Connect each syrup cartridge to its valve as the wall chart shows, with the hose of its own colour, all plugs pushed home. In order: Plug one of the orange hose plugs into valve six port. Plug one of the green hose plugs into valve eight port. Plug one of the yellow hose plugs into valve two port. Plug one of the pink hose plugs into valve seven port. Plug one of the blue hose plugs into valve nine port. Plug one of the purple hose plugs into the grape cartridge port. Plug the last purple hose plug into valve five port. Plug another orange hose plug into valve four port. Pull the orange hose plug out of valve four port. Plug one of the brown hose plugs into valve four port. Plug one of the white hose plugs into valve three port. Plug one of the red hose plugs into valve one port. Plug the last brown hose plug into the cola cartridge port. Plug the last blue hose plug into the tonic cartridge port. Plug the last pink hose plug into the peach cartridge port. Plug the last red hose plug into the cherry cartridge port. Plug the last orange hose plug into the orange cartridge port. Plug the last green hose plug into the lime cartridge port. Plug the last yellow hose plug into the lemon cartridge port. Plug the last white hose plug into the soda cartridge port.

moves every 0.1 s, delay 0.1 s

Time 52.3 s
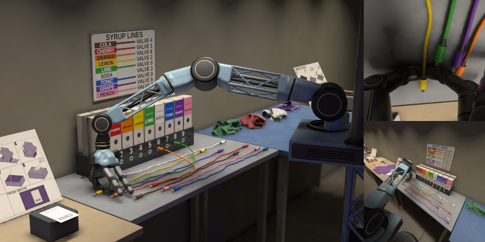C514 R419695736502599483578488439003t500485658i530622660m500511660r470625657e522580766

Rt500504500m500498500
R500502499t500502500m500500499
Rt500502498i500502498m500495497r500498501
Rt500503498i500498502m500492496r500493506
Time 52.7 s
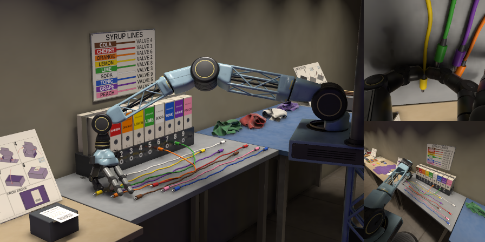C514 R419695736502599483578488439002t500486658i530622660m500511661r470625657e522580766

Ri500495504r500493506
Ri500493505r500492506
Ri500494505r500492506
Ri500493505r500492506
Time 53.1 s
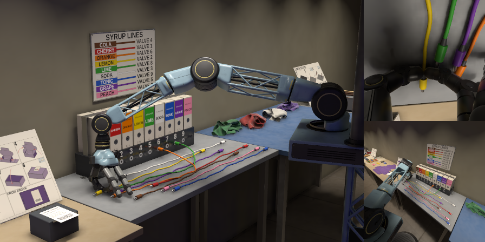C514 R419695736502599483578488439000t500486658i530615665m500510660r470616664e522580766

Ri500493505r500492505
R500498500i500497502r500493505
R501488500i500501499r500498501
R502475501500501500500i500503497r500503498
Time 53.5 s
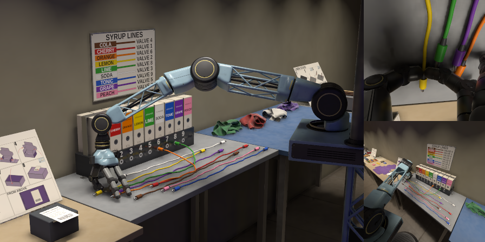C514 R419694736502599483578488439000t500486658i530609669m500510661r470607670e522580766

R505461506499506500500i500502498
R509455512499511499500i500499500r500502499
R513461518499516499500i500498501
R516472521499520499500i500499501
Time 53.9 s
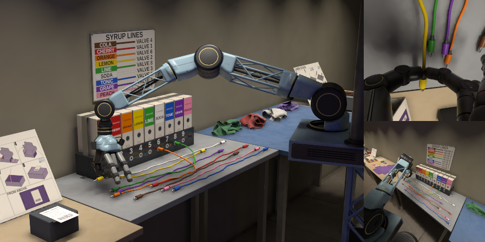C514 R422678739500598482571487430000t500486658i530610668m500510661r470610668e526568769

R517482522499522498500i500501500r500501499
R518487523499522498500i500502499
R518491523499521499500i500502498r500503498
R518493523499521499500i500503498r500503498
